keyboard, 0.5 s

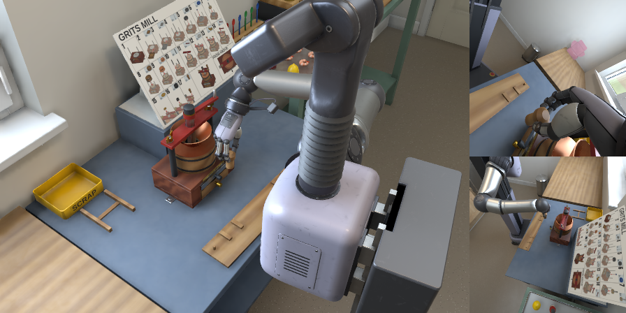R -18 849 907, 0 100 -2, -57 -2 -82, 23, tips 13 21 105, 20 56 105, 5 56 105, -8 36 47. Base. Camera 1795, 0 69 73, 100 1 0

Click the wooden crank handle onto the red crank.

> a23 r85 w106 k1 e11 x15
